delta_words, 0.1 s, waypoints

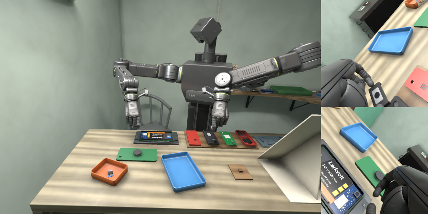R -98 379 671, 4 100 0, 23 -1 -97, 6, tips 15 26 90, 15 52 92, 6 37 62, -8 35 54, -19 34 49. L 230 353 624, -3 100 3, 29 -2 96, 21, tips 13 -15 92, 14 -60 92, 5 -38 53, -9 -36 47, -19 -35 43. Base. Camera 441, 1 38 92, 100 -2 0

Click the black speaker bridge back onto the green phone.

R left 62 up 1 away 1 ccw 5 tipleft 1 open 1t500500500i500498500m500500499r500500501l501499501 L left 113 down 16 away 29 ccw 9 tipleft 1 close 15t500485494i502515493m500500501r500501501l500500501 B500500500
